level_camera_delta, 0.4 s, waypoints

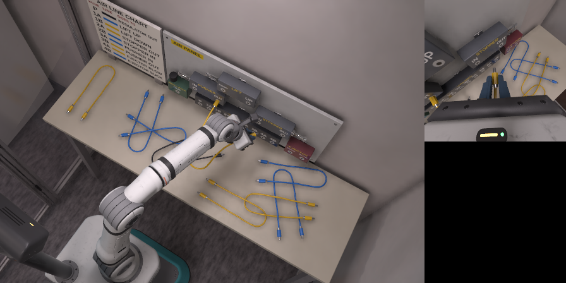R 186 1404 611, 52 82 25, 42 0 -91, 13. Base. Camera 2536, 4 92 39, 100 -4 0

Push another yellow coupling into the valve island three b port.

R508611533500447500487 B500500500
